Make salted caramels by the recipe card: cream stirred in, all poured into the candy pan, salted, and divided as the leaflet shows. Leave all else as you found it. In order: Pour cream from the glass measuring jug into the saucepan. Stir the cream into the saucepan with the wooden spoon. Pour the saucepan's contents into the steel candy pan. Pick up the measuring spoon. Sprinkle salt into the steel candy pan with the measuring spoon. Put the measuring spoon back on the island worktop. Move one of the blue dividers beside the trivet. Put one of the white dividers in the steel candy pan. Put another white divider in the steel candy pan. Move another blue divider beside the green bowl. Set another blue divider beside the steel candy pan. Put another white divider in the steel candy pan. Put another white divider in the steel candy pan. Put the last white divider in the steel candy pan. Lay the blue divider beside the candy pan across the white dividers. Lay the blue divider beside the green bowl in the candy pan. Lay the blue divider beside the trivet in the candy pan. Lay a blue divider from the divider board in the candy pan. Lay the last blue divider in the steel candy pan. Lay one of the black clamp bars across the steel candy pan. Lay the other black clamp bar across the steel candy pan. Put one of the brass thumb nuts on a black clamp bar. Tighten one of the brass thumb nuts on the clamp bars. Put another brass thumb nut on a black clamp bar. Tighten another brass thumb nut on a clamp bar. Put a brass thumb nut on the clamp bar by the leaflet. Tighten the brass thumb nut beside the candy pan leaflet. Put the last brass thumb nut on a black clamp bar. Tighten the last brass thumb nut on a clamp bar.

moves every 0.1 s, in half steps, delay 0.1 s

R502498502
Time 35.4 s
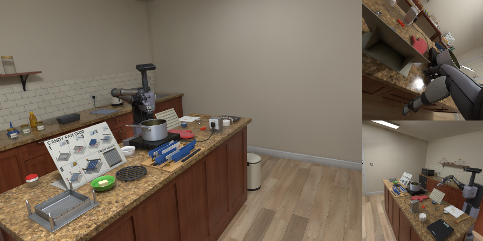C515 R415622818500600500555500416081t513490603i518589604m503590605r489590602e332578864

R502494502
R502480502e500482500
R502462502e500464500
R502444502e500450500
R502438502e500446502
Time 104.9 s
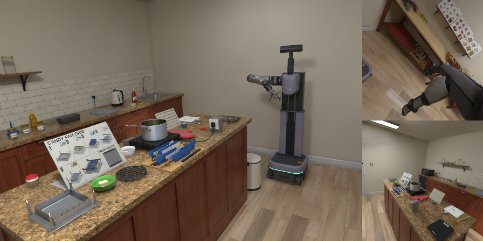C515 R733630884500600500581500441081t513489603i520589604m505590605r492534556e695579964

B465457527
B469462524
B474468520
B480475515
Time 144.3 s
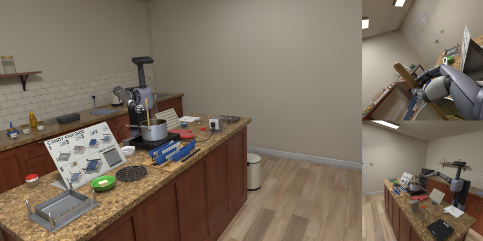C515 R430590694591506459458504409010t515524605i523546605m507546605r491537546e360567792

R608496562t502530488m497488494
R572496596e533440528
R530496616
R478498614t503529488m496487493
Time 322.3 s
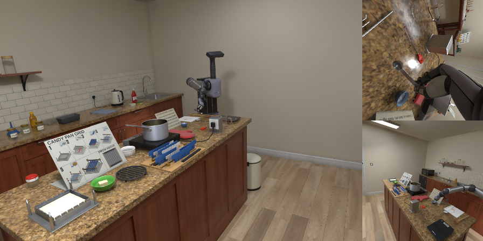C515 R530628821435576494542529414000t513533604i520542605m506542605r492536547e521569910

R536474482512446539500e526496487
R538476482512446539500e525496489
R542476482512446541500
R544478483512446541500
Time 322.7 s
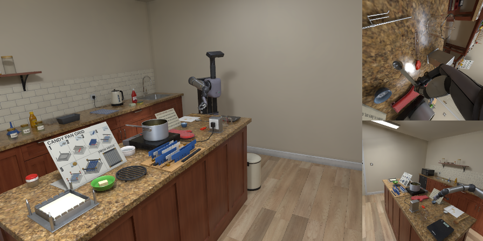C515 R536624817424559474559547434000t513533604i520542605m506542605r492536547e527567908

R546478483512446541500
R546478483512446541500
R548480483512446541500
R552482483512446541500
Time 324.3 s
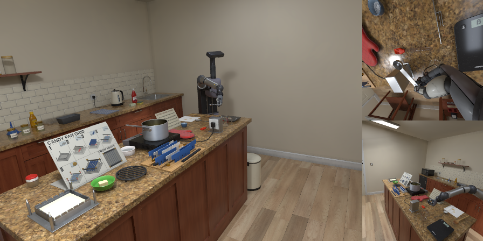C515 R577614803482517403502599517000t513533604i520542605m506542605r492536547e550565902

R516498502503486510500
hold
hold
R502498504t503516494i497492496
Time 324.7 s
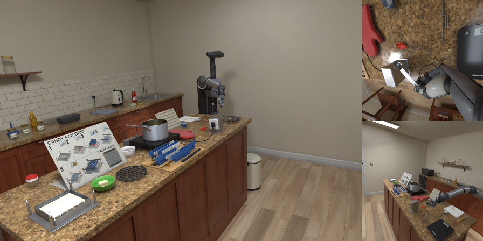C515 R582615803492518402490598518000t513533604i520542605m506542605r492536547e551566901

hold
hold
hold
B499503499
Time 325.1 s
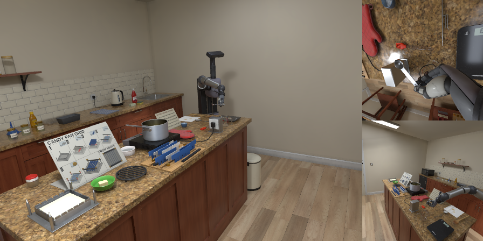C515 R582615803492518402490598518000t513533604i519542605m506542605r492536547e551566901

B497510495
B494522489
B491533483
B489543477
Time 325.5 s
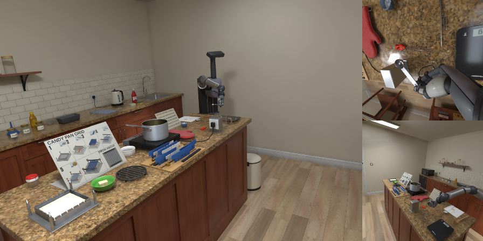C515 R581615806491518402491598519000t513533604i519543605m506542605r492536547e553566905

B487552473
B485558471
B484561469
B484563467
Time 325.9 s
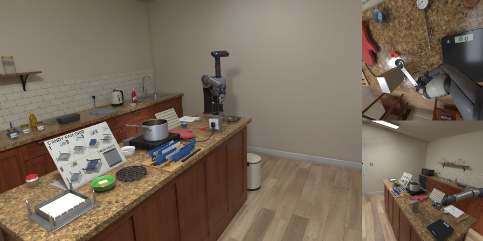C515 R584615821483518403492598519000t513533604i519543605m506542605r492536547e563566922

B485563467
B485560469
B486555472
B487548475
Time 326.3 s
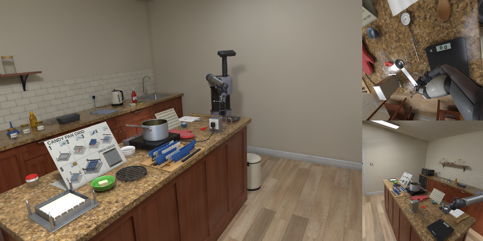C515 R589615840474518405494598520000t513533604i519543605m506542605r492536547e578566941

B490539480
B492529485
B495518491
Rt501516493m499493496 B498508496
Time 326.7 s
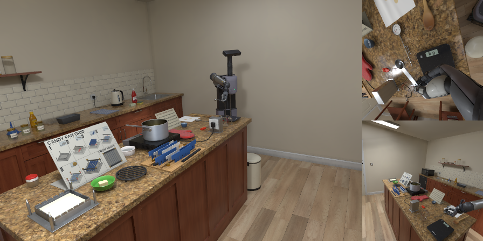C515 R594614851468517407495598520000t513533604i519543605m506542605r492536547e588566954

B500508496
B500518491
B500531485
B500542479
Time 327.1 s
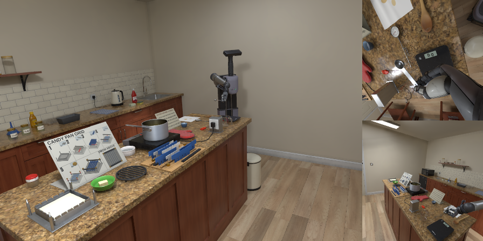C515 R593616853466518408496598521000t513533604i519542605m507542605r492536547e592566956

B500551475
B501558472
B501563469
B501564468
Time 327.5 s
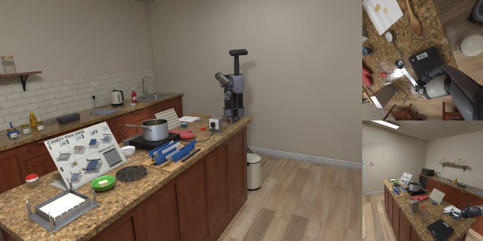C515 R602615861459518410497598521000t513533604i519542605m507542605r492536547e607566964

B501563469
B501559471
B501553473
B500545477
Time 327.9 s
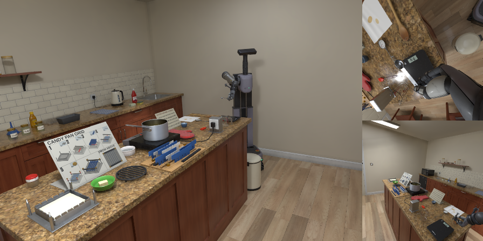C515 R613615870451518415499598521000t513533604i519542605m507542605r492536547e627566972

B500535483
B500523489
B500510495
B501505497
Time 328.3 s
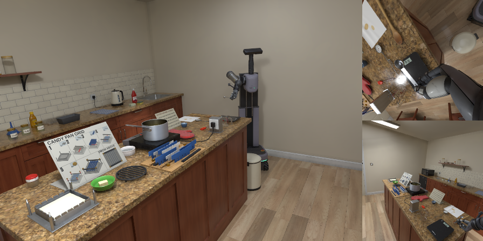C515 R620614875446517417500598521000t513533604i519542605m507542605r492536547e638566976

R494500501500500500500 B504510494
B509520489
B513530485
B516538481
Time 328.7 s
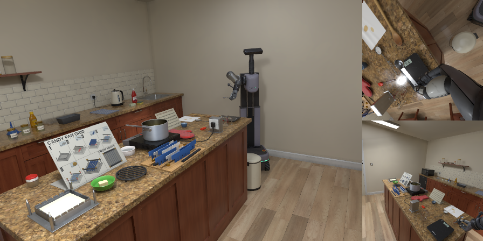C515 R618615875445518418501598521000t513533604i519542605m507542605r492536547e642566975

B519545477
B522550474
B524555471
B526559469
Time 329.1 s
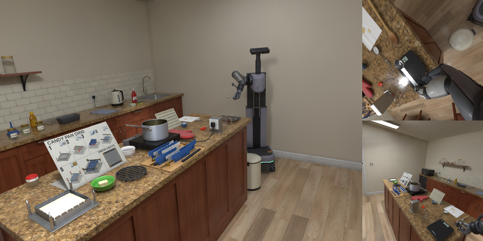C515 R627615872440518422502598521000t513533604i519542605m507542605r492536547e656566971

B527562467
Rt501516494i499493497m498492495 B527563467
B527562467
B527560468
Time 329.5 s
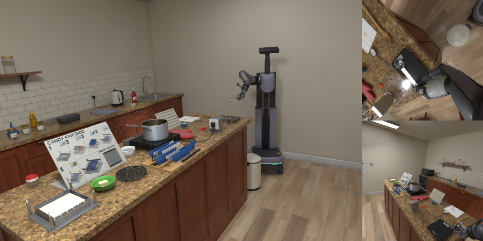C515 R636615868432518429503598521000t513533604i520542605m507542605r492536547e674566963

B525557470
B523553472
B521548475
B518541479
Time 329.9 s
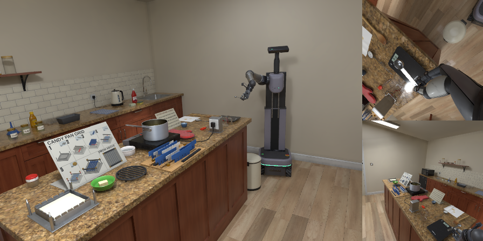C515 R644615863426518435505598520000t513532604i521542605m507542605r492536547e691566955

B514533483
B510525487
B506516491
B503507496
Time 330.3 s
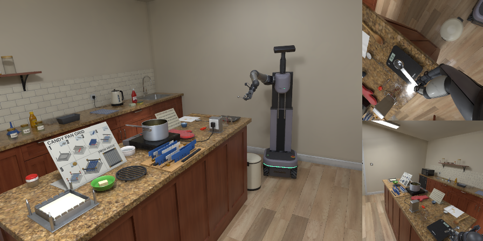C515 R649615859423518439506598520000t513532604i521542605m507542605r492536547e700566949

B504504497
B509508494
B516515489
Rt502516494i498494498 B524522484
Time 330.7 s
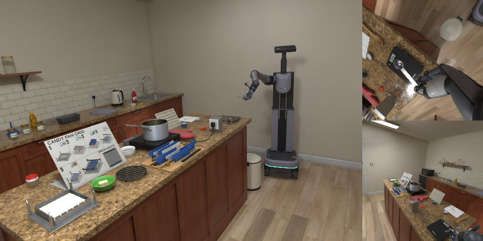C515 R648615860422518440507598520000t513532604i521542605m507542605r492536547e702566947

B531528480
B537533476
B542537473
B546540470
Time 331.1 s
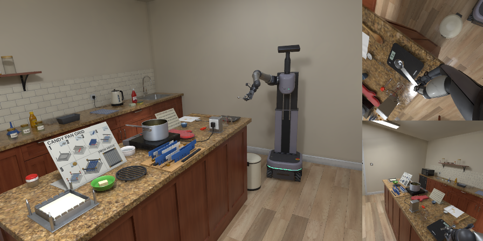C515 R647614851418517445508598519000t514533604i521543606m507542605r492536547e705566936

B548542468
B550544467
B552545466
B552545466
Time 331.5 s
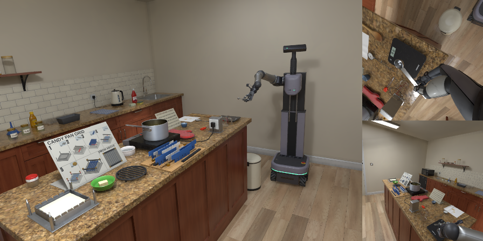C515 R643615840413518453510598519000t514533604i521543606m507542605r492536547e709566919

B550544467
B547541469
B544538471
B539534474
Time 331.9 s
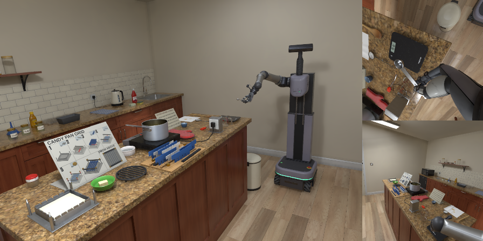C515 R638615828409518462512598518000t514533604i521543606m507542605r492536547e711566900

B533530478
B527525482
Ri497493496m498493496 B521519486
B514512491
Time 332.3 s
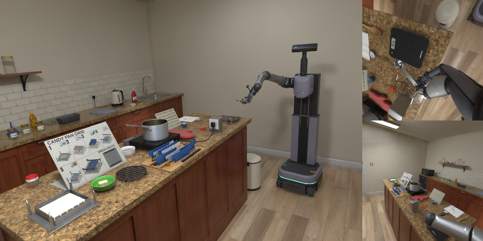C515 R633615820407518468513598517000t514533604i521543606m507542605r492536547e711566888

hold
B503502498
B505502497
B510505494
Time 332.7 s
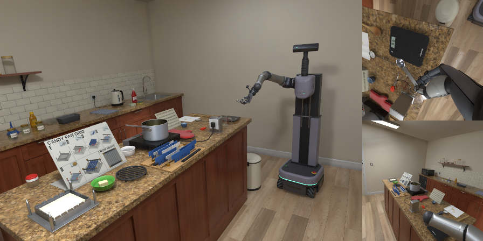C515 R632615819406518470513598516000t514533604i520543605m507542605r492536547e711566884

B516507492
B521509489
B525510487
B530512485
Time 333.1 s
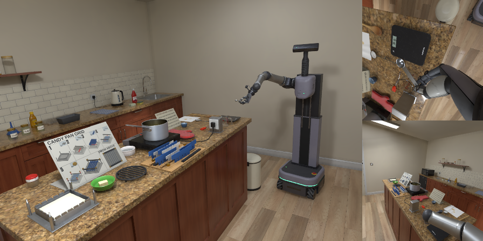C515 R628615817406518472513598516000t514533604i520543605m507542605r492536547e709566880

B534514482
B538516479
B542518478
B547519476
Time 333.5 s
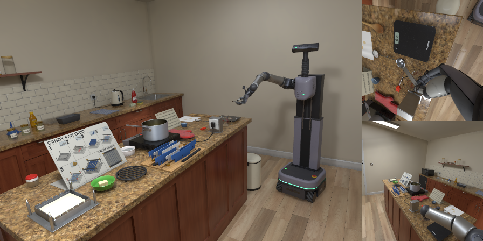C515 R619615813404518477514598515000t514533604i520543605m507542605r492536547e703566871

B550520474
B553522472
B556523471
B559524469
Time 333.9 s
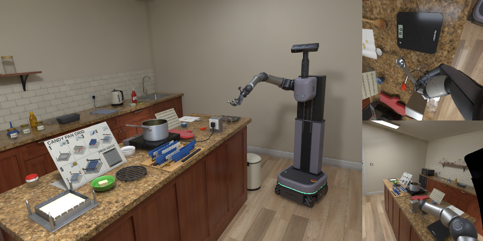C515 R605615806403518485516598514000t514533604i520543605m507542605r492536547e693566858

B562525468
B564525467
B566526466
B567527465
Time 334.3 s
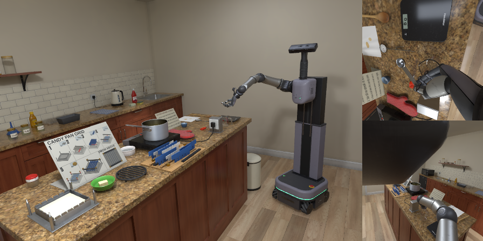C515 R587615800402518494517598513000t514533604i520543605m507542605r492536547e680566844

B568527464
B569527464
B569527464
B569527464
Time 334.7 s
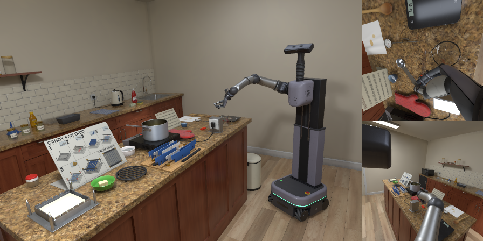C515 R567615796402518505518598511000t514533604i520543605m507542605r492536547e664566829

B569527464
B569528464
B568527464
B566526465
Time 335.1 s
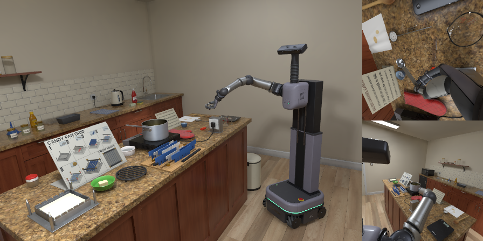C515 R546615793403518516519598509000t514533604i520543605m507542605r492536547e646566816

B564526467
B562525468
B560524469
B557523470
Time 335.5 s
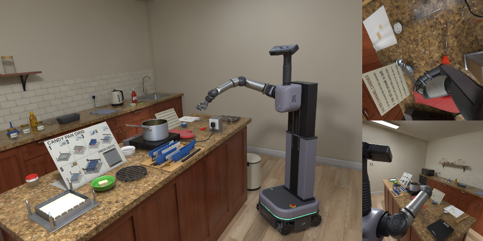C515 R526615793405518526520598507000t514533604i520543605m507542605r492536547e628566805

B554522471
B551520473
B547519475
B543518477
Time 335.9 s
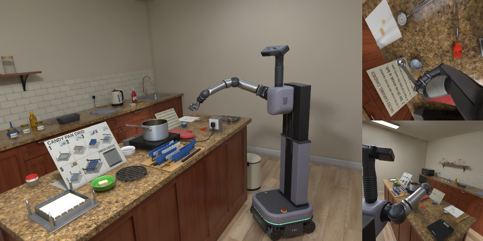C515 R509615795408518534520598505000t514533604i520543605m507542605r492536547e612566798

B540517480
B536515482
B531513484
B526511486
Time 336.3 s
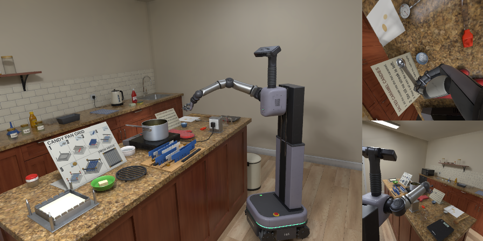C515 R497615797410518540521598504000t514533604i520543605m507542605r492536547e600566794

B522509488
B517507491
B512505493
B507503496
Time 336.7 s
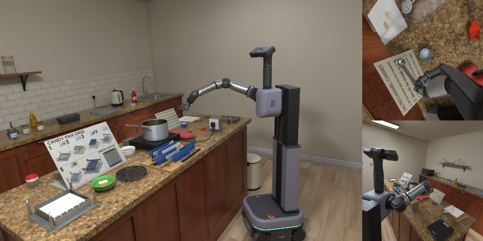C515 R490615799411518543521598503000t514533604i520543605m507542605r492536547e593566791

Rt500516493i498492497
hold
hold
hold
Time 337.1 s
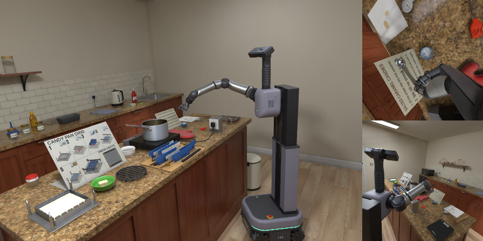C515 R489615799412518544521598503000t513533604i520543605m507542605r492536547e591566791

hold
R503534490t501519491i498491496m498491495
R506568485t503528485i496486494m497487492
R506594479500498502500t503530483i496485493m497486491
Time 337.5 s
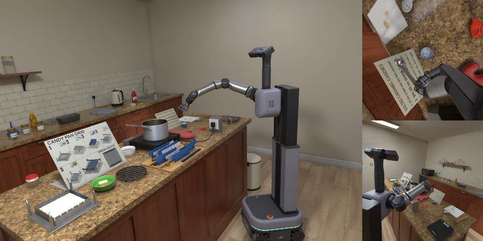C515 R489616799412518544521598503000t513533604i520543605m507542605r492536547e591566791

R504596478t503530483i495487494m497485491
R504594478i495489495m498486491e481542488
R506584481i495487493m499486492
R505560487
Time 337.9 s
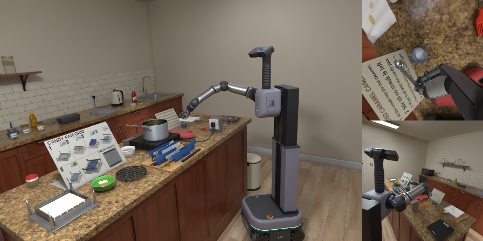C515 R489633795411517543520598503000t512534604i521542605m505542605r492536547e588572788

R503532490t505530483i494488494
R503512494i495489495
hold
hold
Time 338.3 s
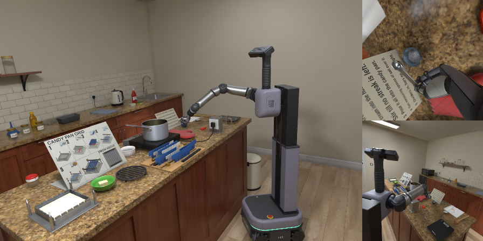C515 R489642794411517543520598503000t512534604i523541605m505543606r492536547e586577787

hold
Rm499484490
hold
hold
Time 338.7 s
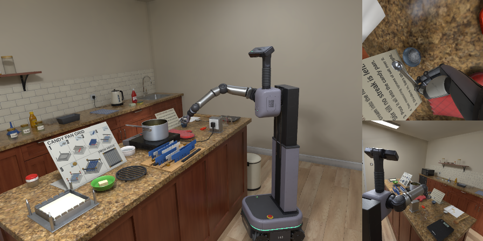C515 R490642794411517543520598503000t512534604i523541605m505543606r492536547e586577787

R502492502479502506500
R501488506458504514500i493488494m499485490
R501484510444504518500
R499482510442504518500
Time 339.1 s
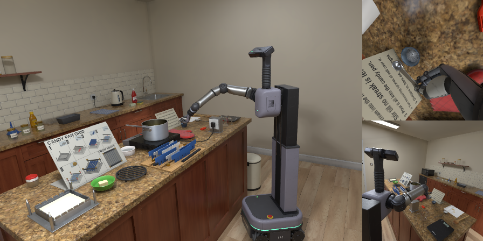C515 R489642794411519542517598492000t512534604i523541605m505543605r492536547e587576790

R499482508442504518500
R499482506444506518500e532522558
R499484508444506518500
R501484508442506518500
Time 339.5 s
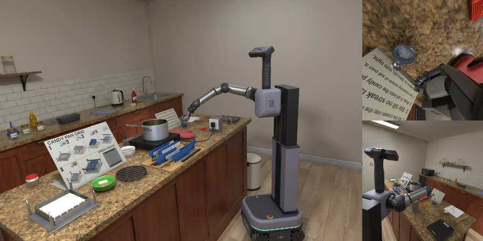C515 R489639796410523537505590456000t512534604i523541605m505543605r492536547e593577800

R501484510442506518500t506530483i493487493m498484490
R501484508442504518500
R499484508444504518500
R499486510446506518500i495484492
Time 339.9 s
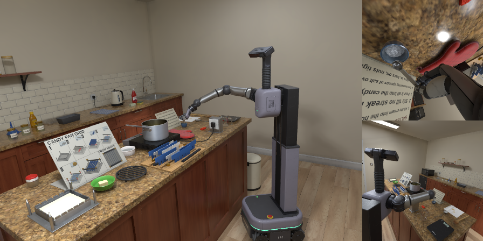C515 R489637797409526531495568427000t513534604i520542605m506543605r492536547e598585809

R501498512452506515500
R501516514461506512500
R502528514467506509500
R503532512471506507500
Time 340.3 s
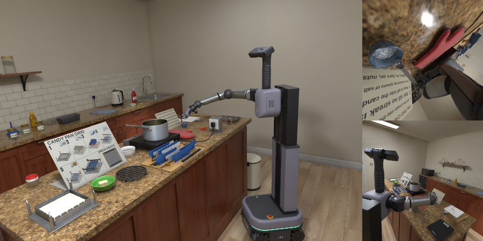C515 R488637799407527527486542410000t513534604i520542605m505542605r492536547e602595813

R503530512473506505500
R503528512477506504500
R505520513
R509512511496500500500
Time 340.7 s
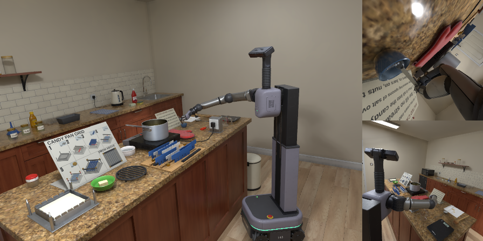C515 R488643802408529526481525405000t513534604i520542605m506542605r492536547e604604813

R509506509507498495500
R509506507515496492500
R506508503521494490500
R504508496525492489500
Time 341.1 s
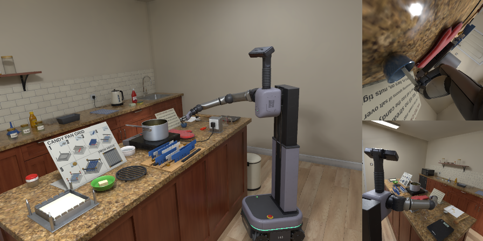C515 R489644804408530526482527405000t513534604i520542605m506542605r492536547e604604814

R503508492527492489500
R501508490527494491500
R501508488525494495500
R501508488525494495500
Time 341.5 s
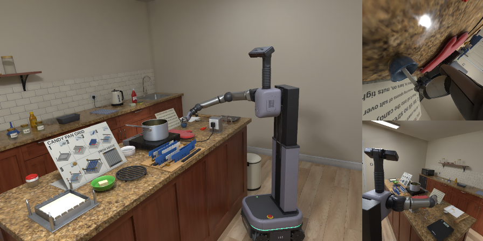C515 R490646804409532526489543410000t512534604i519542605m506542605r492536547e602600813

R501508488525494495500
R501508488525494495500
R501508486525494495500t505531483
R501508486527494493500
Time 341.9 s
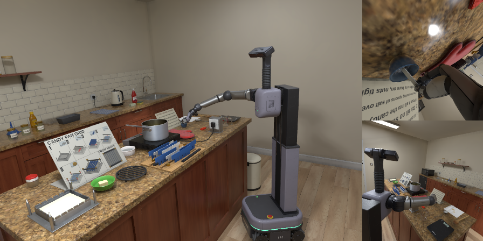C515 R490648802409531528494557418000t512534604i519542605m506542605r492536547e600596811

R501506486531494493500
R504506484535494494500e484470482
R504506484539494494500
R502504484541496494500
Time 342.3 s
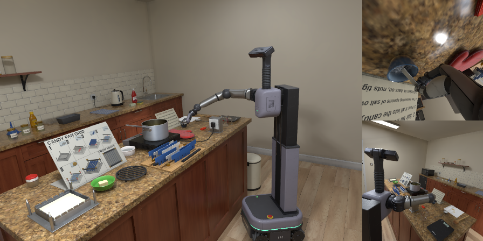C515 R490650799409529530500571430000t512534604i519542605m506542605r492536547e597591808

R499500486541496492500
R499498486543496491500
R499498486546498487500
R499496488546498485500
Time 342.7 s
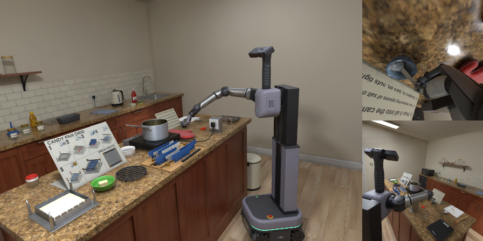C515 R490651797409525534505587450000t512534604i520542605m506542605r492536547e593585802

R497496488546498483500
R497498488546498481500
R499498490546498481500
R501496492546500481500
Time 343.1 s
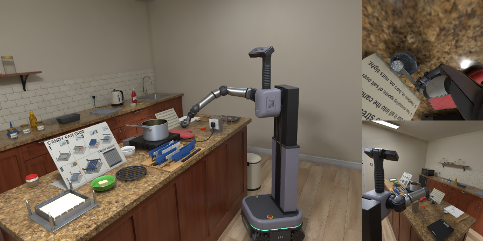C515 R489650796411524539515596477000t512534604i520542605m506542605r492536547e587582792

R501494494546500481500
R501492494542500482500e485516456
R502482496523500490500
R502472496500500502500
